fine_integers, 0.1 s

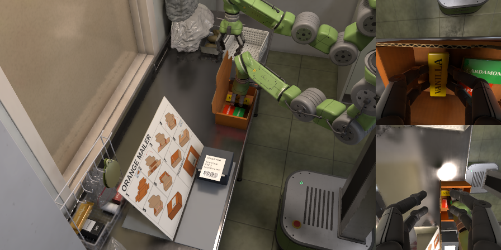R 594 -206 1020, 0 10 -99, -100 2 0, 45, tips 18 -30 147, 18 31 146, -18 31 147, -18 -30 146. L 525 -116 825, 8 -17 -98, 5 99 -16, 33, tips 19 24 146, 18 -25 146, -18 -25 146, -18 24 146. Base. Camera 350 1057 1998, 23 -62 -75, -96 -29 -5
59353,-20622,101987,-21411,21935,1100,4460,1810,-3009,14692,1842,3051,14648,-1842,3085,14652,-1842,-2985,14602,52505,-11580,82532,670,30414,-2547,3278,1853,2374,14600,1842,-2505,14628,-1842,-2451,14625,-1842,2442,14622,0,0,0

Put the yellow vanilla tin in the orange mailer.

59382,-20639,101973,-21422,21947,1095,4425,1811,-3009,14697,1842,3059,14642,-1842,3102,14681,-1842,-3015,14607,52470,-11501,82256,658,30423,-2577,1855,1853,1974,14500,1842,-1905,14528,-1842,-1851,14525,-1842,1843,14522,11,5,4
